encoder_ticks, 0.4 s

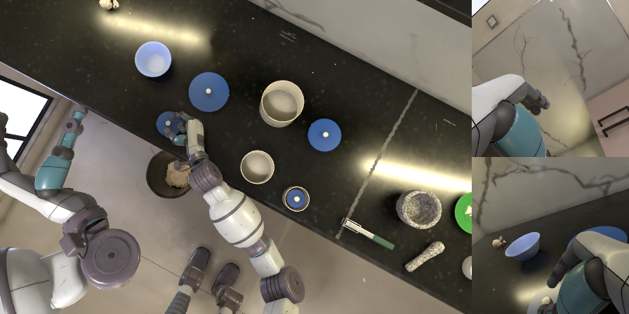R joints 57 -2 -63 86 12 -43 89, 639 431 42, -6 83 -56, 100 7 0, 16, tips 22 32 153, 23 83 155, 9 54 93. L joints 25 141 15 139 -116 106 31, 516 463 662, 85 52 -6, 52 -85 10, 119, tips 21 13 152, 30 -130 154, 6 -130 154. Torso joints 490. Camera 589 143 1158, 5 3 -100, 48 -87 0
2692,2024,1336,3029,2180,1564,3057,16,22,32,153,23,83,155,9,54,93,2331,3651,2219,3625,725,3250,2406,119,21,13,152,30,-130,154,6,-130,154,490

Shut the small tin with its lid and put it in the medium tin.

2717,2025,1293,3000,2164,1589,3114,4,21,40,153,24,73,155,8,54,93,2331,3651,2218,3625,724,3249,2406,119,21,13,152,30,-130,154,6,-130,154,490
